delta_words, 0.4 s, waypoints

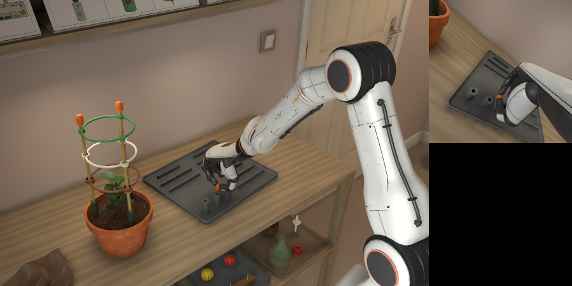R 22 838 1094, -3 100 4, -68 -5 73, 2, tips 24 48 154, 26 80 156, 9 62 99, -14 57 89, -30 57 80. Camera 887, 1 52 85, 100 -1 0

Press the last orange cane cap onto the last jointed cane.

R left 21 up 72 near 21 tipnear 1 ccw 4 tipleft 2 close 2t501509497i501491496m500500493r500501494l500501496
